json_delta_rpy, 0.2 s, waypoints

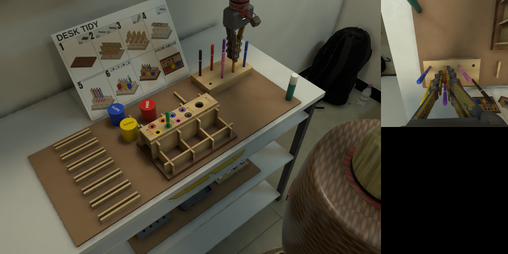R 561 -411 902, -1 -1 -100, 37 93 -1, 7. Base. Camera 182 521 1604, 35 -58 -74, -86 -51 -1

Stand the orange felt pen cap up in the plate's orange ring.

{"arm": {"position": {"x": 1.0, "y": 1.0, "z": 7.8}, "rotation": {"roll": 0.3, "pitch": -0.2, "yaw": 0.0}, "grip": 0.00}, "base": {"forward": 0.0, "left": 0.1, "turn_left": 0.0}}
